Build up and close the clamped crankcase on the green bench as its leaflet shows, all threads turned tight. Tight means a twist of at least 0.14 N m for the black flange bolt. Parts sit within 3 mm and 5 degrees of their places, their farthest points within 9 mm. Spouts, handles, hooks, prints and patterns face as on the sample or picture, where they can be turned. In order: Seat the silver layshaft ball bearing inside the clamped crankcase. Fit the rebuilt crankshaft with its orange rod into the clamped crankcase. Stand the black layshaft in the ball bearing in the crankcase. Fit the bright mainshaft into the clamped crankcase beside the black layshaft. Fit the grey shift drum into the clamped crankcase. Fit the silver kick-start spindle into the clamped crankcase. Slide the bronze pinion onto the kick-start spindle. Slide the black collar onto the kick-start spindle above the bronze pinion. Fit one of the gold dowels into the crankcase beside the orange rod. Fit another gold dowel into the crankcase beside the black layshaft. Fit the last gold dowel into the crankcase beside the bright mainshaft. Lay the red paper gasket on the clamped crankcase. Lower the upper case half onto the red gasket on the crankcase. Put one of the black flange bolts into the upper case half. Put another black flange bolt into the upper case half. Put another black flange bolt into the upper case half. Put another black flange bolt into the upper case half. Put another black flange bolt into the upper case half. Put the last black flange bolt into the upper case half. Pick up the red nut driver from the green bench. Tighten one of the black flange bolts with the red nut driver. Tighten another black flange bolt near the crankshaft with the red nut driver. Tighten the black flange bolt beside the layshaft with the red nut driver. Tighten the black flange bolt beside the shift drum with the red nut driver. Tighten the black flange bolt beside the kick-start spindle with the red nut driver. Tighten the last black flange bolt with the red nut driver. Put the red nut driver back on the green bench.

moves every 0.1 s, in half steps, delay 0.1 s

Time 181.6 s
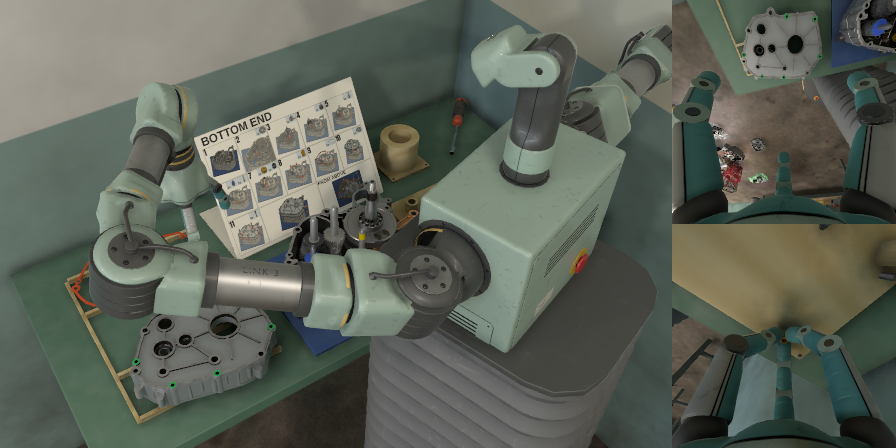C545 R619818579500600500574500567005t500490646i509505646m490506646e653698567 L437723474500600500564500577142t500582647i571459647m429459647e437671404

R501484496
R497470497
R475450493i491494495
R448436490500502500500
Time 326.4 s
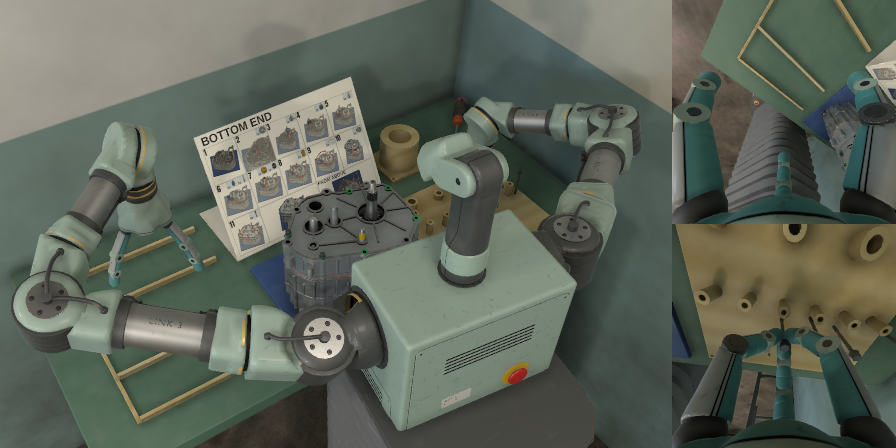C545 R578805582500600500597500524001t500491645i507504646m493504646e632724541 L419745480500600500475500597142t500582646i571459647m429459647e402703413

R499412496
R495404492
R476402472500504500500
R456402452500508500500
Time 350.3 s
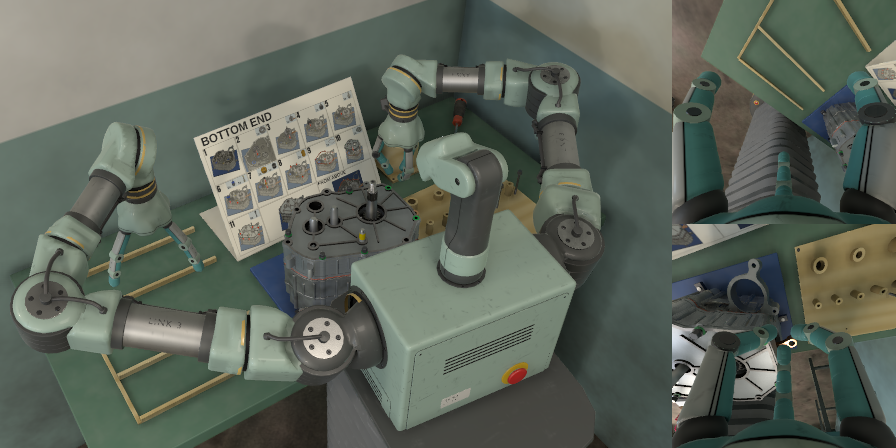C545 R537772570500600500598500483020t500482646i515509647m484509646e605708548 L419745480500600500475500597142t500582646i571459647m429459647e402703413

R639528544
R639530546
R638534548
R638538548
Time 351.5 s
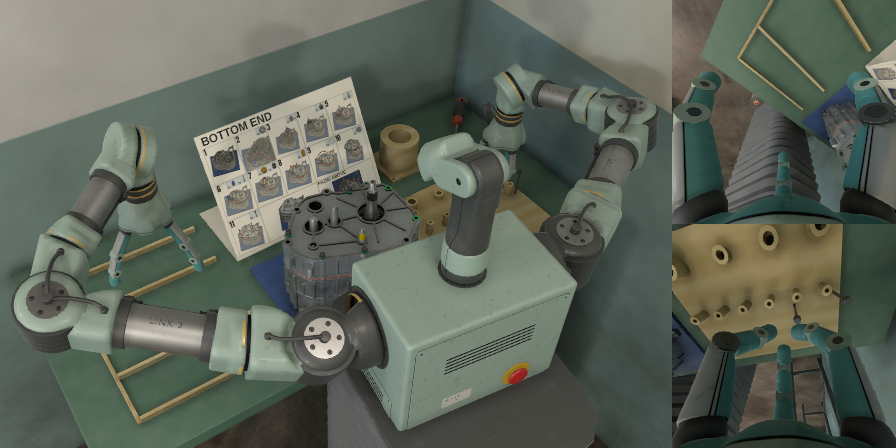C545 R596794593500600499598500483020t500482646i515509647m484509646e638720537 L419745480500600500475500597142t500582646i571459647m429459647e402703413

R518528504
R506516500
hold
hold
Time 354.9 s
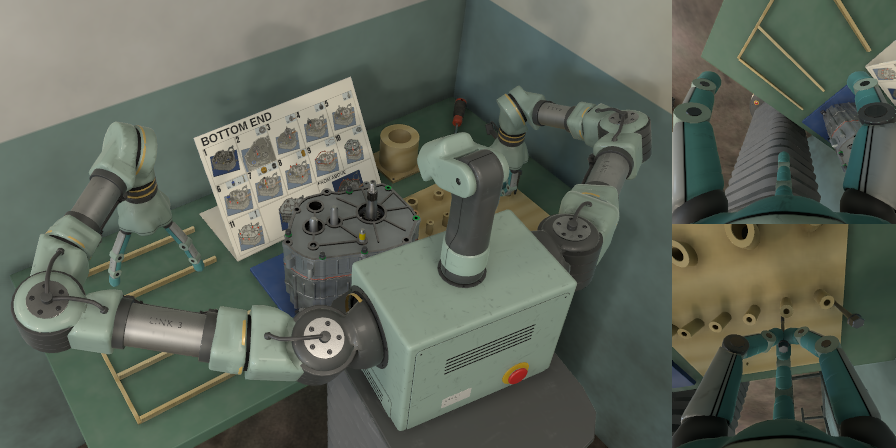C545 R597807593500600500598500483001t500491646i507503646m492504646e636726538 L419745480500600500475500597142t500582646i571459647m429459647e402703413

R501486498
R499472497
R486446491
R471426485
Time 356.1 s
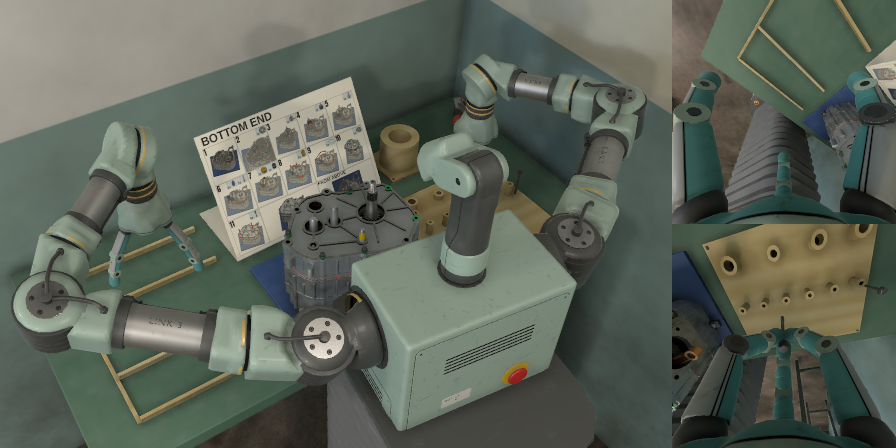C545 R572779583500600500598500483001t500491646i507503646m492504646e631713541 L419745480500600500475500597142t500582646i571459647m429459647e402703413

R397418450
R395418449
R395420449
R393424448
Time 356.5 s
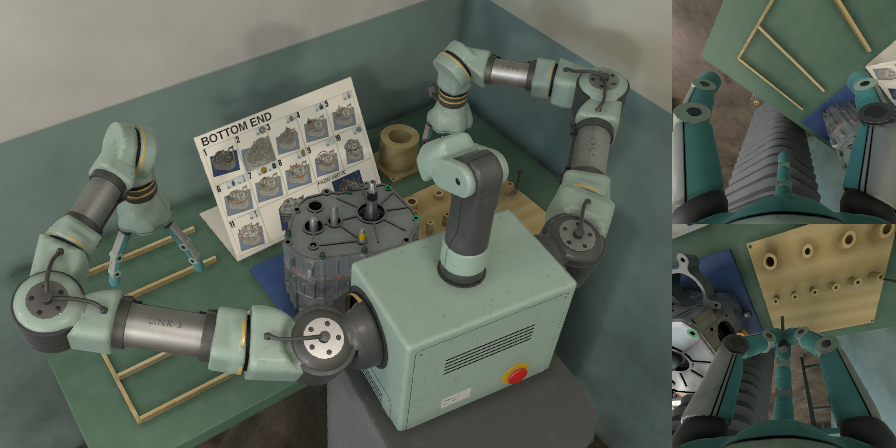C545 R554765574500600500598500483001t500491646i507503646m492504646e618705545 L419745480500600500475500597142t500582646i571459647m429459647e402703413

R389434447
R386446444
R391470443
R402492447
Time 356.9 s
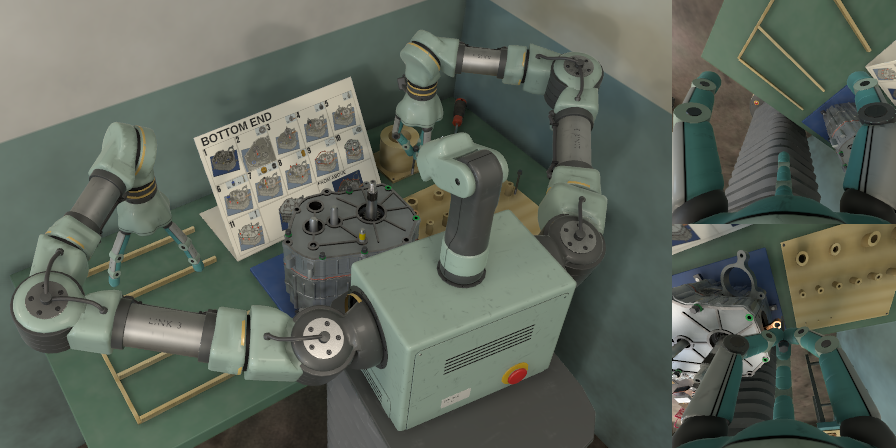C545 R538757567500600500598500483001t500491646i507503646m492504646e608700546 L419745480500600500475500597142t500582646i571459647m429459647e402703413

R431512462
R460520477
R484518490
R498512495i490496495
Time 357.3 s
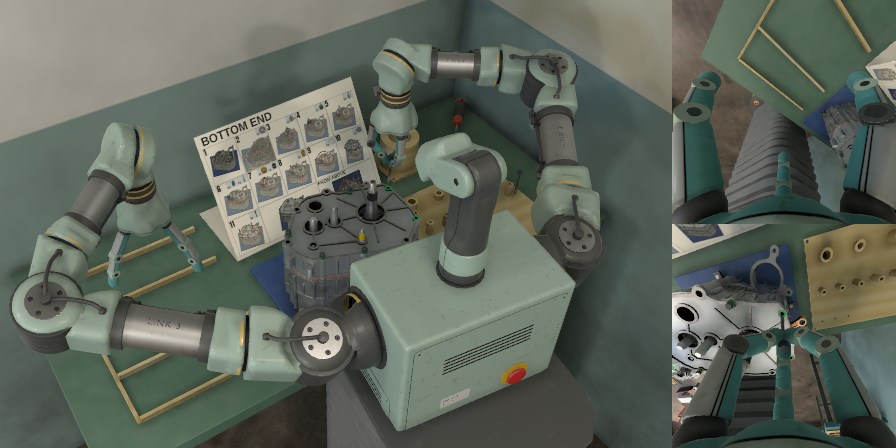C545 R527758561500600500598500483001t500491646i507503646m492504646e597700548 L418746480500600500475500597142t500582646i571459647m429459647e402703413

hold
hold
hold
hold
hold
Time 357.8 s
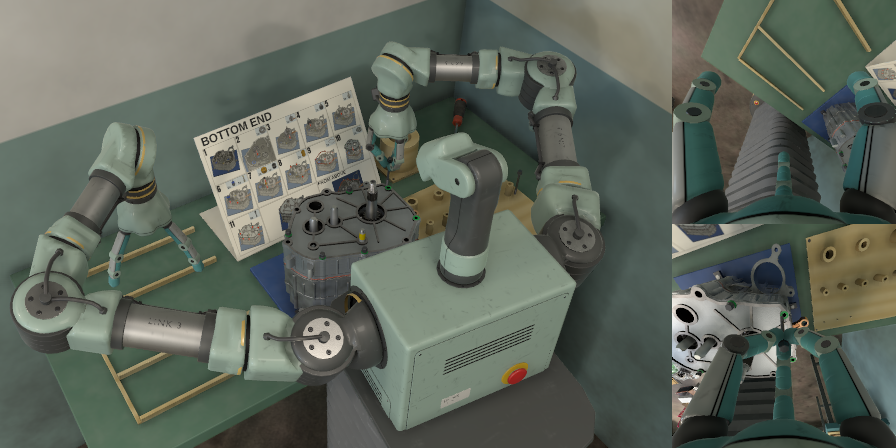C545 R527760561500600500598500483001t500491646i507504646m492504646e596701548 L418745480500600500475500597142t500582646i571459647m429459647e402703413

R503498499
hold
R504498499
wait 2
R504504499501500496500
R504508501501500492500
R504512501
R504512501
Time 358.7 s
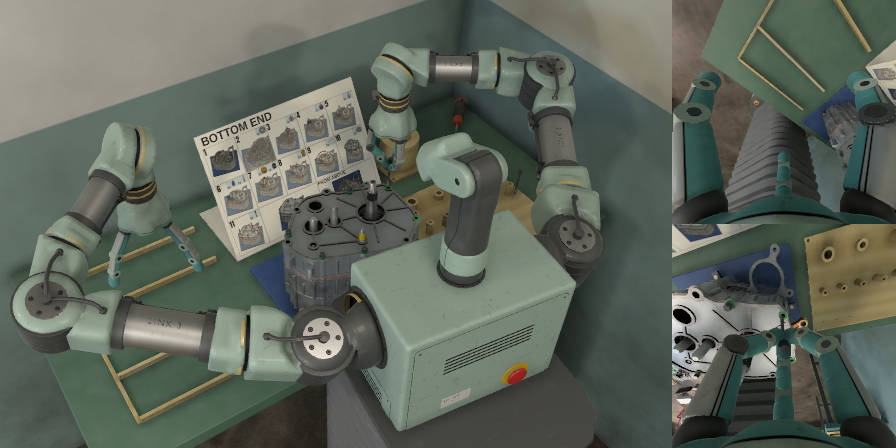C545 R527761561502600500598498483001t500491646i507504646m492504646e595701548 L419745480500600500475500597142t500582646i571459647m429459647e402703413

R503512499501500498500
R503512499
R503508497
hold
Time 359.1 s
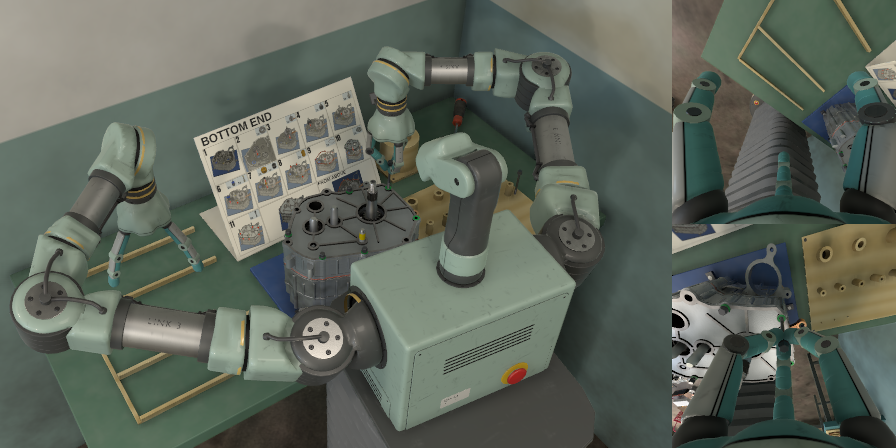C545 R527763561504600501598496483001t500491646i507504646m492504646e595702548 L418746480500600500475500597142t500582646i571459647m429459647e402703413

hold
hold
R503508499i492495494
R503520499
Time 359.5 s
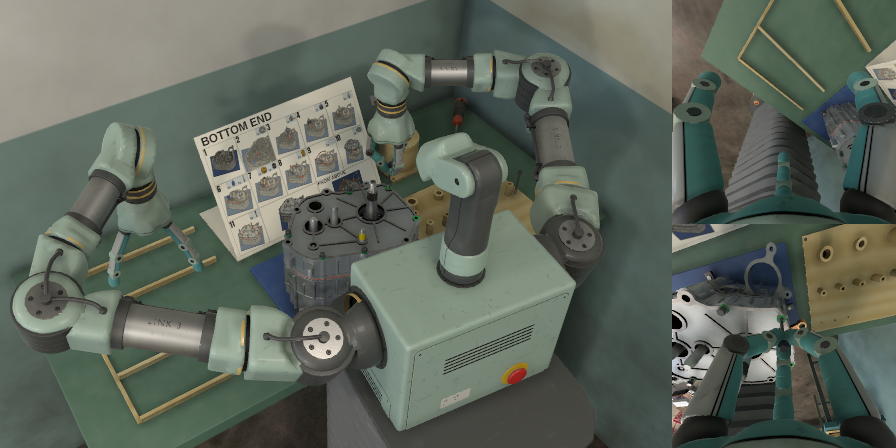C545 R527763561504600501598496483000t500492645i505504646m492504646e595702548 L418745480500600500475500597142t500582646i571459647m429459647e402703413

R503538499
R504546499
R504544499i495497497m506496497
R503536499
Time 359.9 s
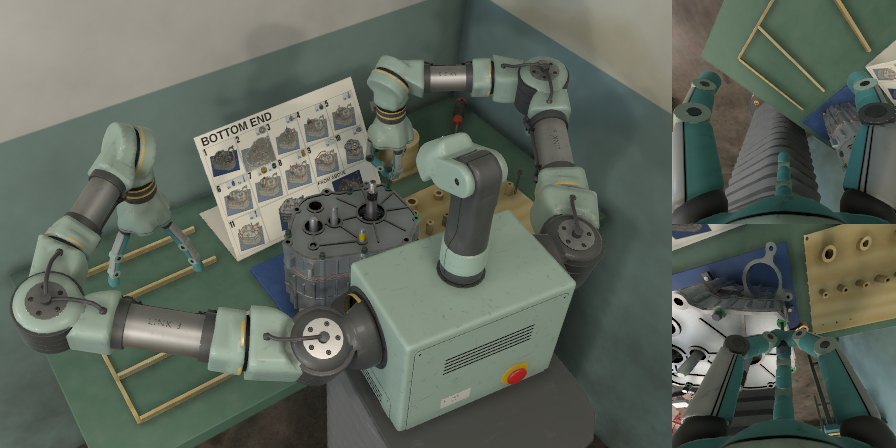C545 R527768561504600501598496483000t500493645i503502644m495503645e595705549 L418745480500600500475500597142t500582646i571459647m429459647e402703413

R503526499m506496496
R503520497m507495495
R503512499
hold
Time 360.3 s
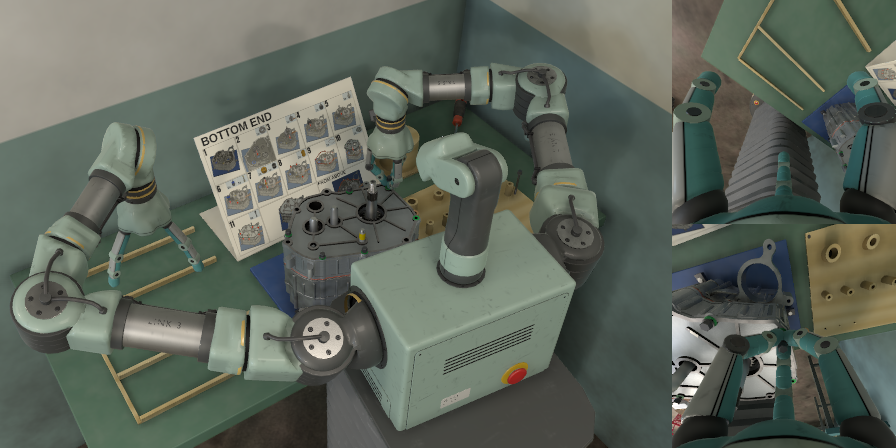C545 R527773561504600501598496483000t500492645i504503645m493504646e595708550 L418745480500600500475500597142t500582646i571459647m429459647e402703413

hold
hold
hold
Ri494496496m507496496
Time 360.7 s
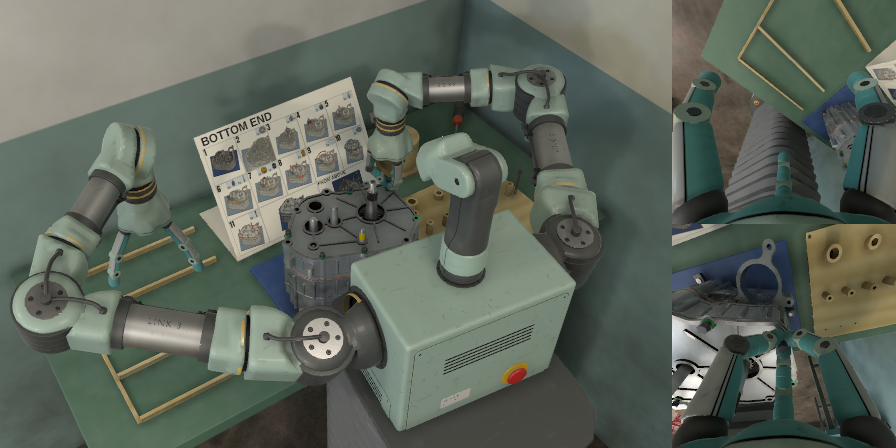C545 R527774562504600501598496483000t500493645i503503644m494503645e595709550 L418745480500600500475500597142t500582646i571459647m429459647e402703413

Rt500502499i497498498m503498498
R503494499t500499500i502501501m499500500
Rt500498500i504502501m498501500
Rt500497500i505503501m497501500
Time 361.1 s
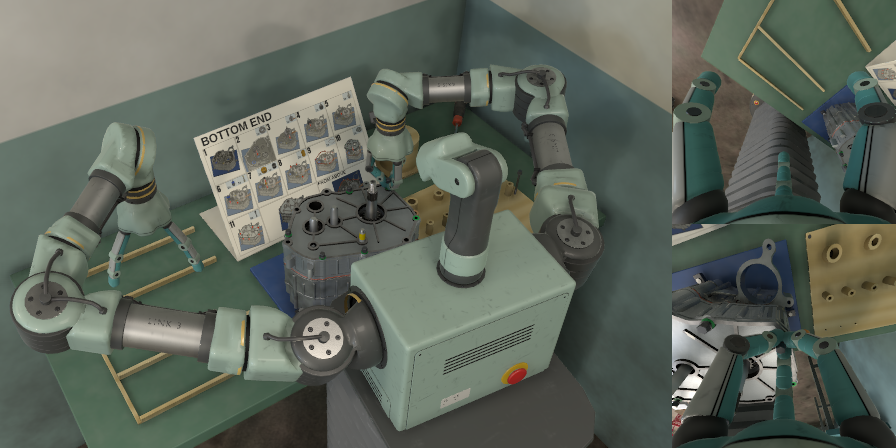C545 R527774562504600501598496483000t500492645i502502644m494504645e595709550 L418745480500600500475500597142t500582646i571459647m429459647e402703413

R503492499t500497500i505503501m496501500
R503488499t500493500i508504501m493503500
R501482496499500504500t500493501i508504501m492504501
R501476496i507503501m495503501
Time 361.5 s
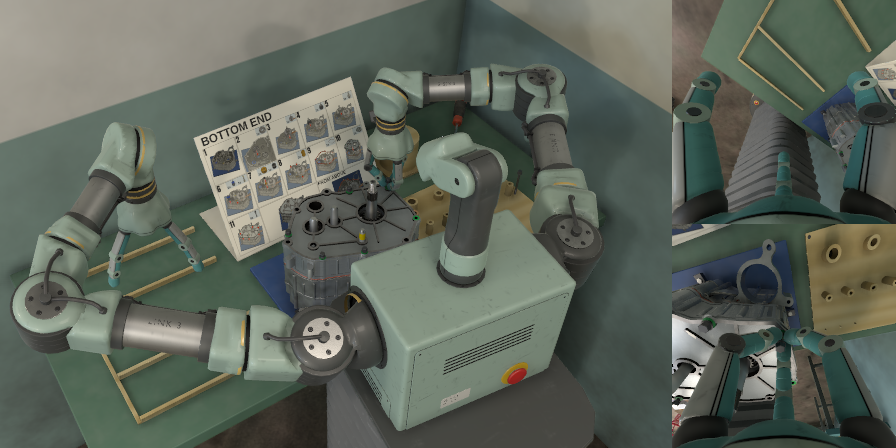C545 R527773562504600501598496483010t500486645i510506645m488506645e595708549 L418745480500600500475500597142t500582646i571459647m429459647e402703413

R501474496500500506500i504502501
R501474496500500506500
R501478496i501501501
hold
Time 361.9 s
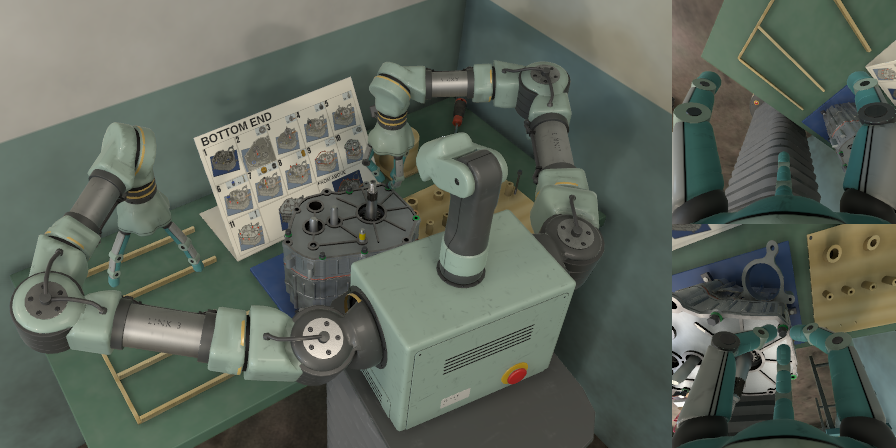C545 R527770561501600500598499483019t500482646i515509646m485508646e596707549 L418745480500600500475500597142t500582646i571459647m429459647e402703413

hold
hold
hold
hold
R513498505
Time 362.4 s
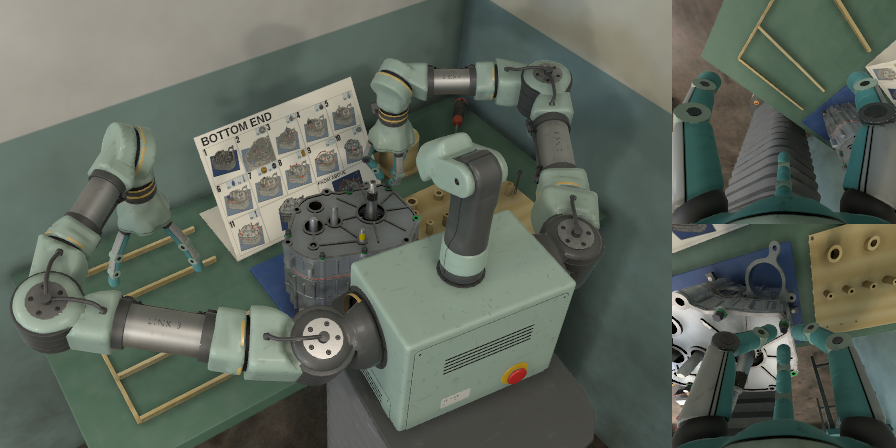C545 R527769561500600500598500483019t500482646i515509647m485508646e596707549 L418746480500600500475500597142t500582646i571459647m429459647e402703413

R528496512
R554498526
R579498539
R604504553
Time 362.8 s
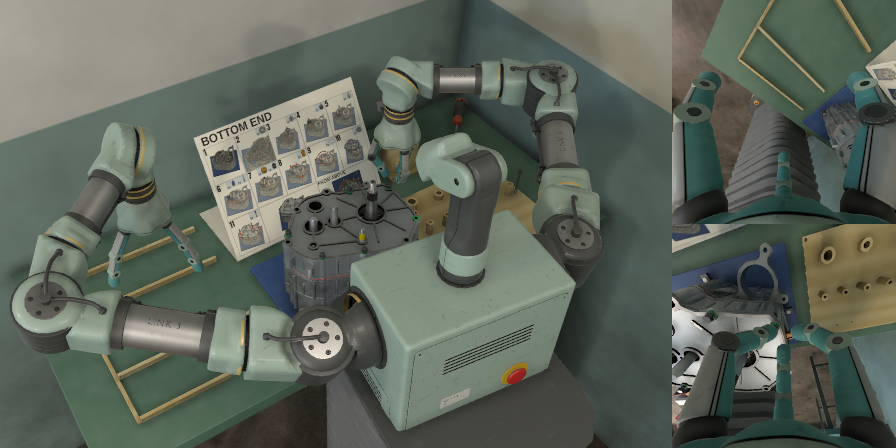C545 R531769563500600500598500483019t500482646i515509647m485508646e599706549 L418746480500600500475500597142t500582646i571459647m429459647e402703413

R619508560
R626514563
R628516564
R631522562
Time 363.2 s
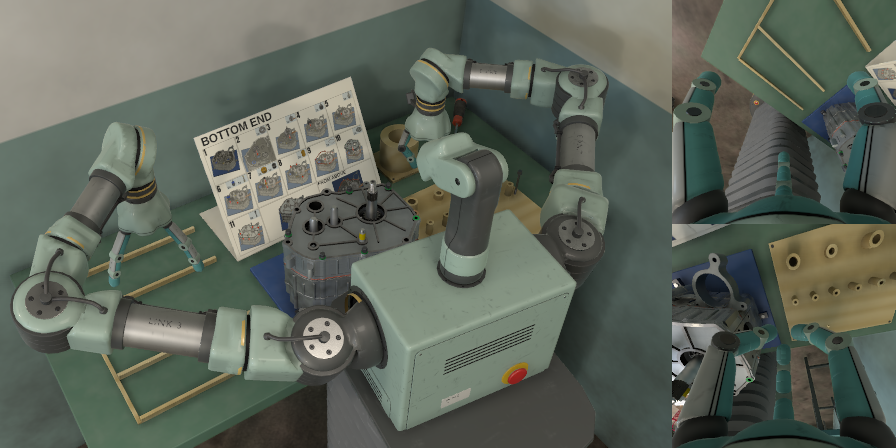C545 R549770573500600500598500483019t500482646i515509647m485508646e613707547 L419745480500600500475500597142t500582646i571459647m429459647e402703413

R631526560
R630532558
R630534558i501500500m499501501
R627538559
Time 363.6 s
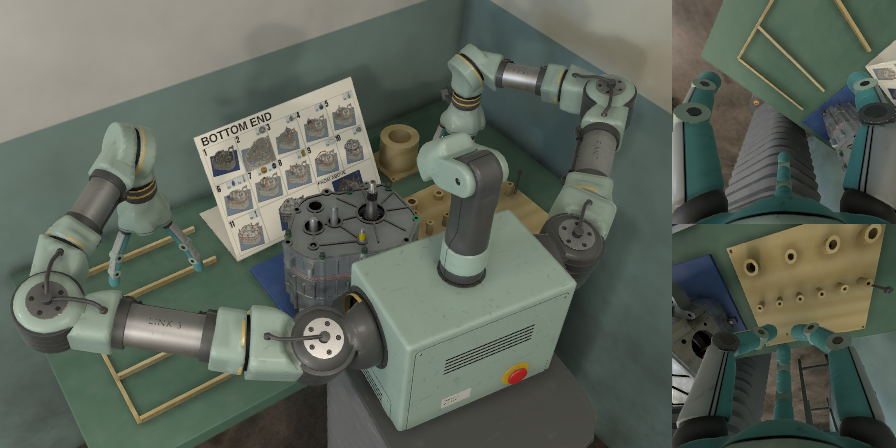C545 R568775583500600500598500483019t500482646i515509647m485508646e625710543 L419745480500600500475500597142t500582646i571459647m429459647e402703413

R627540559
R624542562
R622544561
R620548563
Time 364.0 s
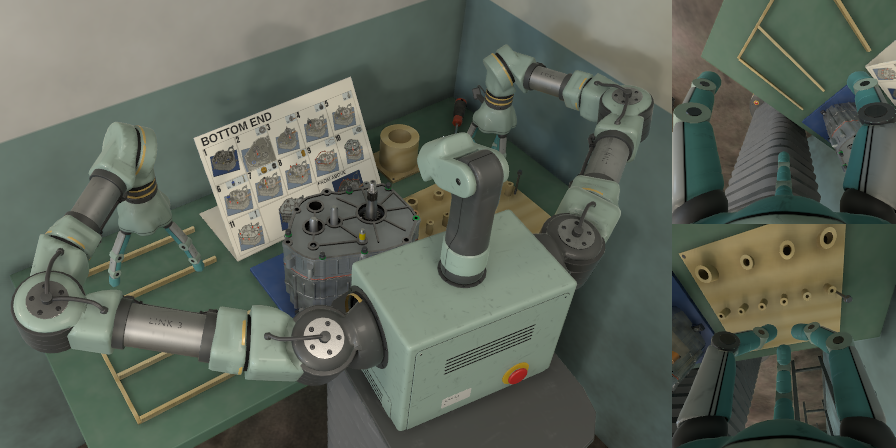C545 R590782594500600500598500483021t500482646i516509647m484509647e634714539 L419745480500600500475500597142t500582646i571459647m429459647e402703413

R615552563
R605560557
R587566547
R559560532
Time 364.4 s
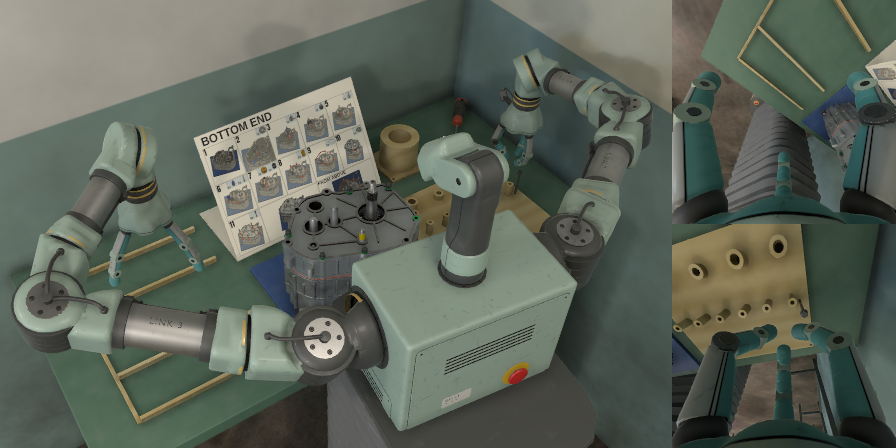C545 R607792604500600499598500483021t500482646i516509647m484509647e634720539 L419745480500600500475500597142t500582646i571459647m429459647e402703413

R534546517
R515528505
R504514499
hold
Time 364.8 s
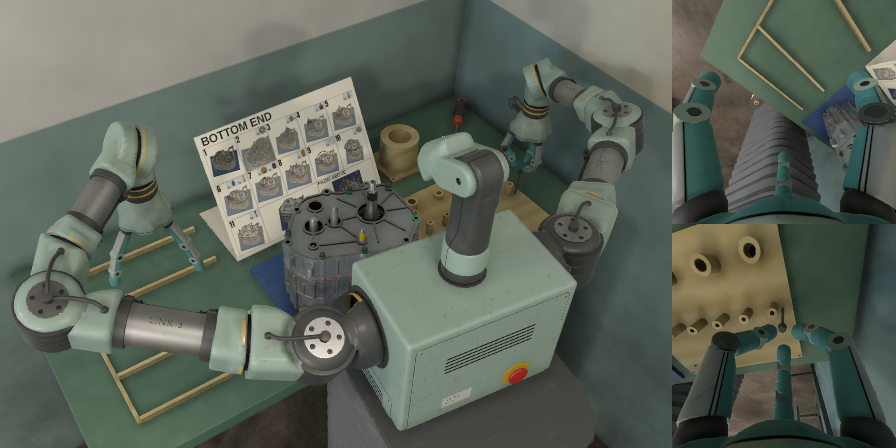C545 R611798606500600500598500483021t500482646i516509647m484509647e633723540 L419745480500600500475500597142t500582646i571459647m429459647e402703413

hold
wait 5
R499496497
R497496497
hold
